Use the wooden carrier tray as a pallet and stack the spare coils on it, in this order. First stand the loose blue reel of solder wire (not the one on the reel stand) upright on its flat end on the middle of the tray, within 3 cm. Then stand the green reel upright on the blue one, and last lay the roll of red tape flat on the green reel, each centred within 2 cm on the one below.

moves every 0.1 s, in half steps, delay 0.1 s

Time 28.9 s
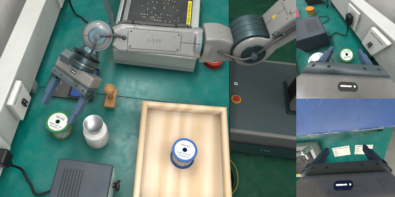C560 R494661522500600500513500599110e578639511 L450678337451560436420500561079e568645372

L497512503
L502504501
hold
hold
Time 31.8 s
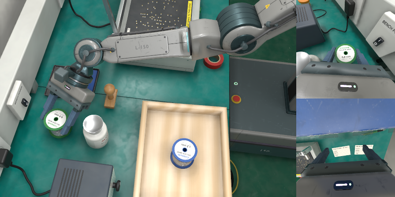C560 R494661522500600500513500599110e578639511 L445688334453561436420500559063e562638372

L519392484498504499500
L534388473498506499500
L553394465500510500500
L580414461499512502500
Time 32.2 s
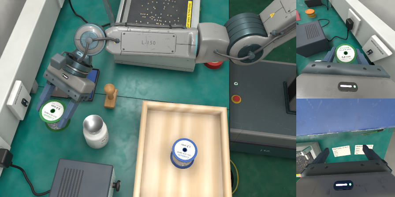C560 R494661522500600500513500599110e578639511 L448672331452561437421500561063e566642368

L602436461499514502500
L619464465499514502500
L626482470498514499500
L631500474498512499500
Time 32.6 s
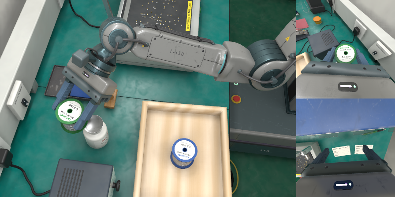C560 R494661522500600500513500599110e578639511 L463661325446561441426499567063e580652355

L629508478498512499500
L631516479499512502500
L630518481499512502500
L632520481499512502500
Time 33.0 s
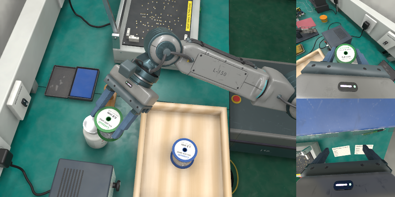C560 R494661522500600500513500599110e578639511 L485662321442560445431500573063e602658339

L630520482500512500500
L624518485500510500500
L615518485498508499500
L604514487498506499500
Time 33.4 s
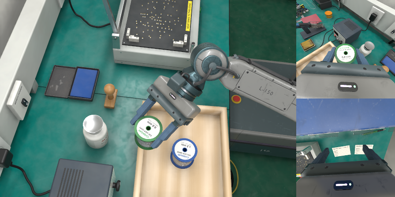C560 R494661522500600500513500599110e578639511 L507666317438560450437500577063e625654320

L591512488500506500500
L573508490
L559508491499502502500
L543504495
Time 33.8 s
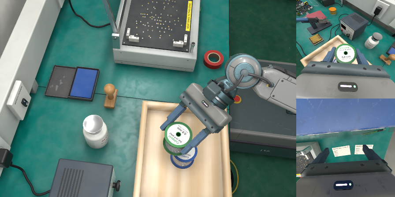C560 R494661522500600500513500599110e578639511 L522669315436560452440500580063e640642305

L529500497
L515496500500500500500
hold
hold
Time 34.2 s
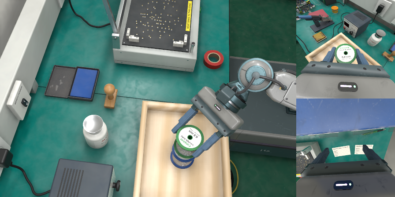C560 R494661522500600500513500599110e578639511 L528671314436560452440500580063e644636300

hold
L504500501
L505508504
L504520506
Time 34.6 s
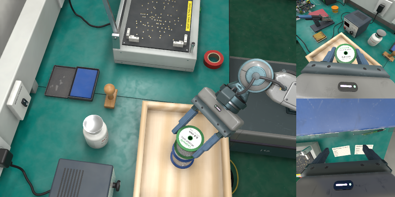C560 R494661522500600500513500599110e578639511 L528671314436560452440500580063e644636300

L502528505
L502526505
L502520505
L503510503
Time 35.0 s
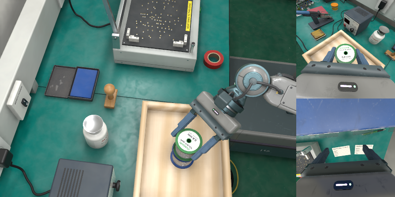C560 R494661522500600500513500599110e578639511 L528677315436560452440500580063e646641304

L501506503500500500529
hold
L504500501500500500500
hold
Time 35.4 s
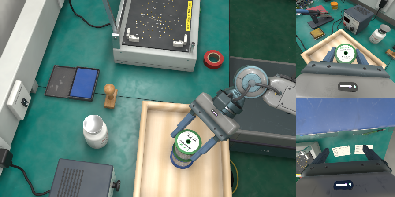C560 R495661522500600500513500599110e578639511 L528678315436560452440500580063e647643306

hold
L502496501
hold
hold
hold
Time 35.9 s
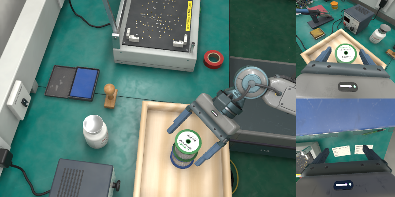C560 R494661522500600500513500599110e578639511 L528678315436560452440500580092e647643306

hold
L501498503
hold
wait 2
L505492504
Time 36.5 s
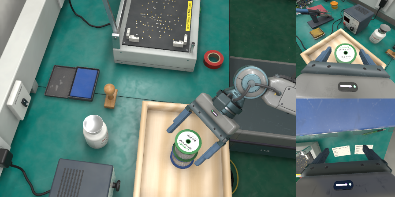C560 R494661522500600500513500599110e578639511 L528678315436560452440500580092e647643307

L510486508
L518480514
L528476522
L540478535500506500500
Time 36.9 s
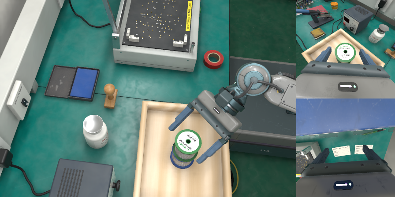C560 R494661522500600500513500599110e578639511 L529677316436560452440500580092e647642306

L550484548501512498500
L560494565501522496500
L565504581502528494500
L564514600502534494500
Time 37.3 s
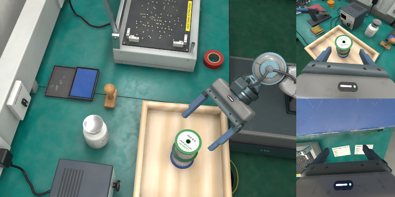C560 R494661522500600500513500599110e578639511 L538675325433561458447500585092e652639304

L560518616501540496500
L551522626501542496500
L545522632501544496500
L538522633503544499500
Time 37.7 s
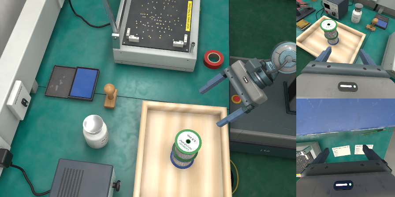C560 R494661522500600500513500599110e578639511 L547679345427564475468501595092e665645312

L535522634502546501500
L535520634501546503500
L537520635501544503500
L537520629501540503500
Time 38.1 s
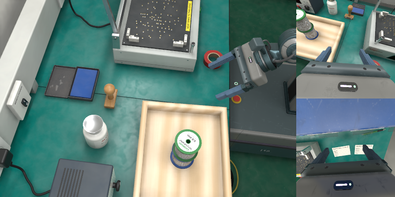C560 R494661522500600500513500599110e578639511 L553683368423564495494500600092e678657334

L535520619501534503500
L532518603500526504500
L530516587501520503500
L526512570501514503500
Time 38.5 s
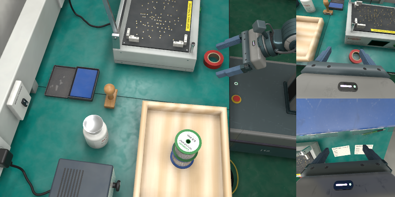C560 R494661522500600500513500599110e578639511 L559686387422562510513500599092e689662361

L521510556501510503500
L515506538
L512504524500504500500
L506500513
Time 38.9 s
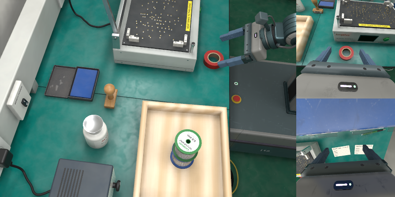C560 R495661522500600500513500599110e578639511 L562688397422561514518500598092e695661378

hold
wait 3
L503498499
hold
L503500497
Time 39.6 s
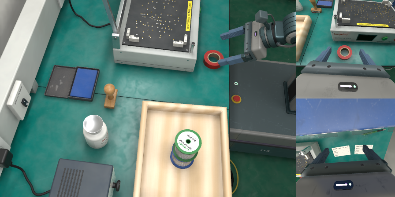C560 R494661522500600500513500599110e578639511 L563688398423562515519500598092e695661381

hold
hold
hold
L498504499
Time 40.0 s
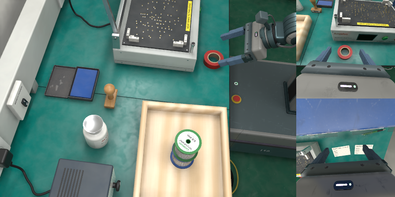C560 R494661522500600500513500599110e578639511 L563689397423562515519500598092e696661381

L493510502
L484524502
L480534503
L480542503
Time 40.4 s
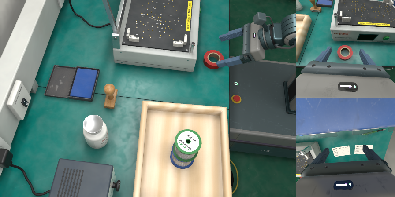C560 R495661522500600500513500599110e578639511 L562691398423561515519500598092e694662381

L484544502
L490536503
L496526500500500500460
L500514500500500500460
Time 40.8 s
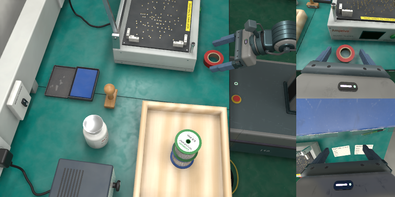C560 R494661522500600500513500599110e578639511 L558698398423562515519500598092e691664381

L500506500500500500460
L502502501500500500460
L500500500500500500460
L502500501500500500490
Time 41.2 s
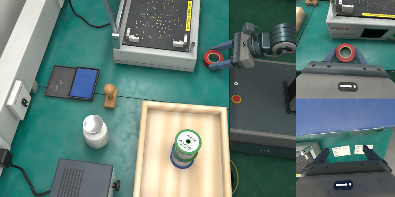C560 R495661522500600500513500599110e578639511 L558700398423562515519500598060e691664380

L502500501500500500490
L502500501500500500490
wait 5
L503494499
L501486496
L501474487
L500462478500498500500
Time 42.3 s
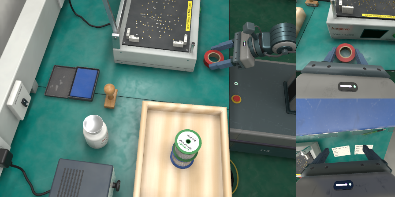C560 R494661522500600500513500599110e578639511 L558699398423562515519500598059e691664380

L496454460500494500500
L493450441501488498500
L489446420501482498500
L483442403500476496500
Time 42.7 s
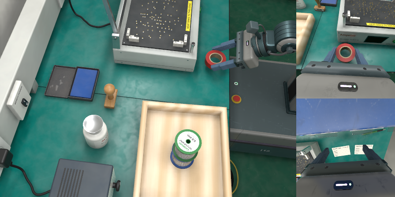C560 R495661522500600500513500599110e578639511 L557692391423562512515500599059e689664371

L475438389500470496500
L469434382500464496500
L463432380499460497500
L458430382498458499500
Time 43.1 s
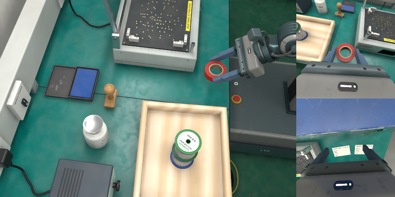C560 R494661522500600500513500599110e578639511 L553682372424565498497499600059e680661345

L454430383498456499500
L452432382498454499500
L451440380497454501500
L450448377499454504500
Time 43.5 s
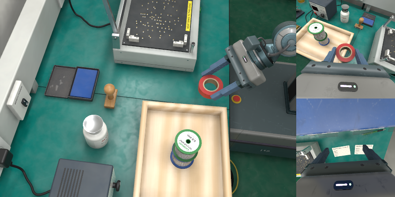C560 R494661522500600500513500599110e578639511 L544670351427565479472500596059e663653320

L451460380498456506500
L453470385498460506500
L459482398496468505500
L464488411497478503500
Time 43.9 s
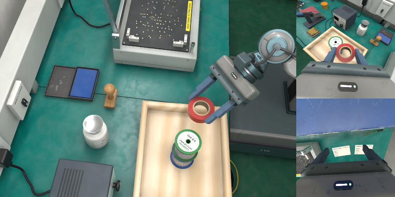C560 R494661522500600500513500599110e578639511 L536664331433563460449500586059e649640304

L470492428499486504500
L477494444499490502500
L486494460
L492494476
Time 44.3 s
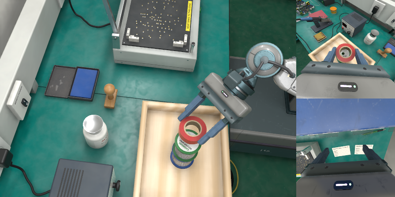C560 R494661522500600500513500599110e578639511 L530664318436562454441500581059e643631297

L498496488
hold
hold
hold
L502496501
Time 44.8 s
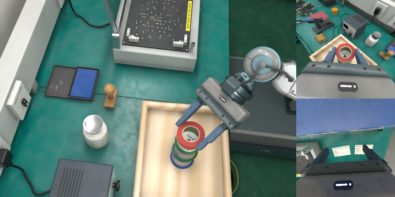C560 R494661522500600500513500599110e578639511 L529664316437562453441500580059e642628295

hold
L501494503
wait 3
L503502503
L505512504
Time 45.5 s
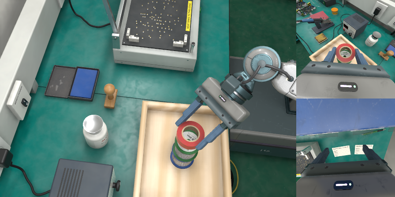C560 R494661522500600500513500599110e578639511 L529663316437562453441500580059e641628295

L505522504
L505530504
L505530504
L505524504
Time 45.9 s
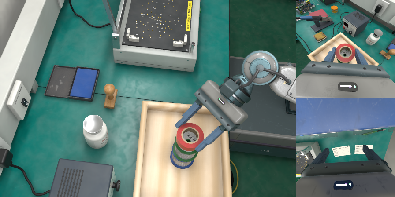C560 R494661522500600500513500599110e578639511 L529668316437562453441500580059e643632298

L505514504
L503508503500500500533
hold
L502498501
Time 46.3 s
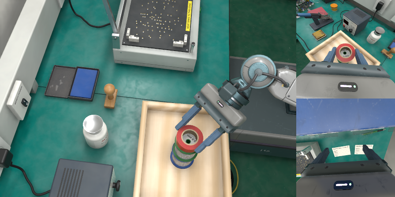C560 R494661522500600500513500599110e578639511 L530671317437562453441500580059e645636301

hold
hold
hold
hold
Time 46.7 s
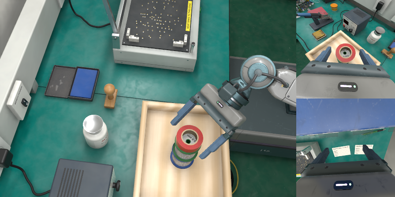C560 R494661522500600500513500599110e578639511 L530671317437562453441500580092e645637301

hold
L507488505
L513478510500500500518
L531466521
L549458534
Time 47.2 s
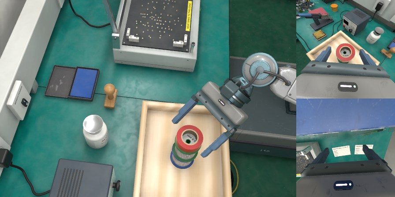C560 R494661522500600500513500599110e578639511 L531669318437562453441500580092e645635300

L570450551
L583446561
L583448561
L575454555
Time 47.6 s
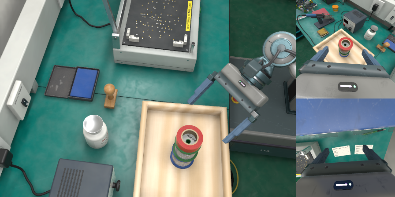C560 R494661522500600500513500599110e578639511 L542661326437562453441500581110e648629296

L557468542
L538478528
L520488514
L510492506
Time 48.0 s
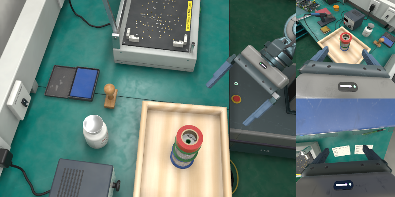C560 R494661522500600500513500599110e578639511 L551656333437562453441500580110e651629296

hold
hold
hold
hold
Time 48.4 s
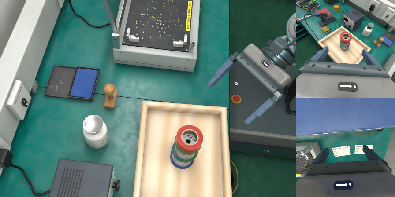C560 R494661522500600500513500599110e578639511 L552656333437562453441500580110e651629296

hold
hold
hold
hold
